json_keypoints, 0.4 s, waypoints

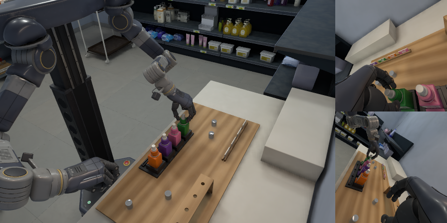R 465 -348 230, 12 32 -94, 32 88 34, 36, tips 15 22 124, 24 72 125, 6 72 125, -10 40 66, -22 40 59. L 449 108 120, 0 0 -100, -93 -37 0, 24, tips 15 -27 124, 24 -67 125, 6 -67 125, -10 -40 66, -21 -39 60. Base. Camera 859 -578 803, -45 63 -63, 84 55 -5
{"right": {"points": [451.3, -386.0, 343.2, 456.3, -372.1, 220.9, 474.0, -323.0, 239.8], "thumb": [15.3, 21.7, 124.4], "index": [24.1, 72.2, 125.1], "middle": [6.4, 72.3, 125.1], "ring": [-9.6, 39.9, 66.0], "little": [-21.7, 39.6, 59.3]}, "left": {"points": [448.9, 108.2, 239.7, 428.1, 100.1, 119.8, 469.3, 116.7, 119.7], "thumb": [15.5, -27.4, 124.1], "index": [23.6, -66.8, 125.3], "middle": [6.3, -66.7, 125.4], "ring": [-10.0, -40.4, 65.6], "little": [-21.2, -38.8, 59.5]}, "base": [0.0, 0.0, 0.000]}

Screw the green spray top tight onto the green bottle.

{"right": {"points": [451.1, -385.3, 343.4, 456.1, -371.5, 221.1, 473.8, -322.4, 239.9], "thumb": [15.2, 21.8, 124.4], "middle": [6.3, 72.4, 125.1], "ring": [-9.7, 39.8, 65.9], "little": [-21.3, 39.5, 58.7]}, "left": {"points": [449.3, 108.5, 238.4, 436.9, 104.7, 118.5, 460.2, 114.1, 118.4], "thumb": [17.2, -47.9, 117.4], "index": [22.2, -55.6, 122.3], "middle": [5.8, -55.5, 121.0], "ring": [-10.0, -40.1, 63.4], "little": [-20.8, -38.8, 57.6]}, "base": [0.0, 0.1, -0.001]}
